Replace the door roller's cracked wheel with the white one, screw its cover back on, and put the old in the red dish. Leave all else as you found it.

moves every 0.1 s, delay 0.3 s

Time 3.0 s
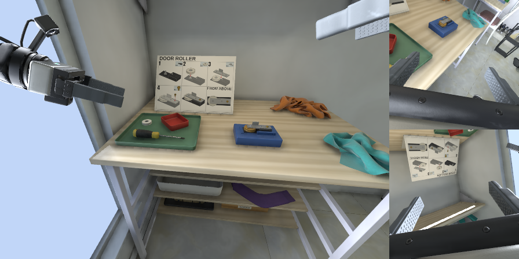C530 R548498314450535579416500447110e620534257 L460528334586541529537487408110e462473276 E511530

hold
R500498500 L500498500
R500493500e500493500 L500493500e500493500
R500486500e500486499 L500486500e500485501
R500480500e500480500 L500480500e500480500
R500476500e499477502 L500476500e500479498
R500475500e499477502 L500475500e501479498
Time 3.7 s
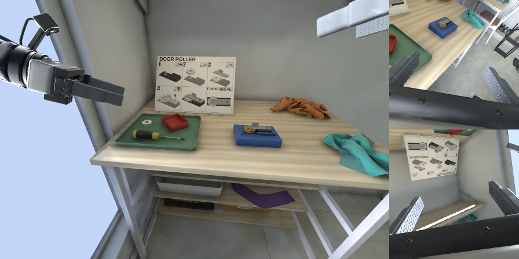C530 R548498314450535579416500446110e620534257 L460527334586541529537487408110e462473276 E511530

R500478500e500479501 L500478500e500479499
R500480500e500480500 L500480500e500480500
R500481500e500480500 L500481500e500480500
R500480500e500480500 L500480500e500480500
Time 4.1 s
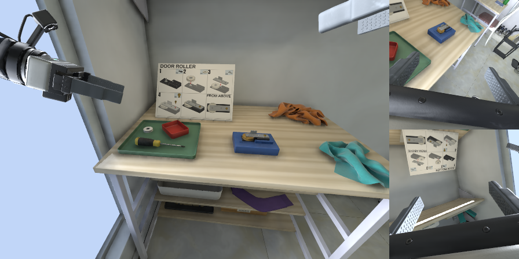C529 R548496314450535579416500446110e620534258 L460526334586541529537487408110e462474275 E511530

R500480500e500480500 L500480500e500480500
R500480500e500480500 L500480500e500480500
R500480500e500480500 L500480500e500480500
R500480500e500480500 L500480500e500480500
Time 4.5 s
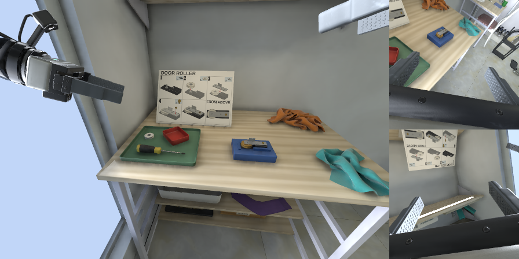C530 R548496314450535579416500447110e620534258 L460526334586541529537487408110e462474275 E511530

R500481500e500480500 L500481500e500480500
R500484500e501482498 L500484500e500481502
R500490500e502487497 L500490500e499484503
R500496500 L500496500
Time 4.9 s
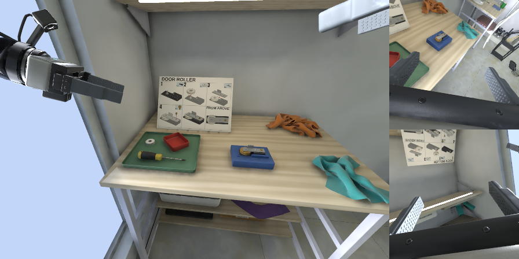C530 R548496314450535579416500446110e620533258 L460526334586541529537487408110e462473275 E511530

hold
hold
hold
hold
